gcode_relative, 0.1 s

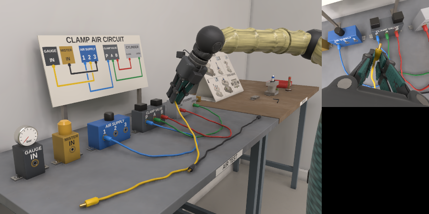R 697 -132 169, 55 7 -83, -29 -92 -27, 14. Camera 52 607 377, 67 -70 -25, -72 -69 0

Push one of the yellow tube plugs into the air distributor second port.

G91 G1 X6.1 Y23.3 Z-5.7 A-1.3 B0.7 C3.2 S0.4
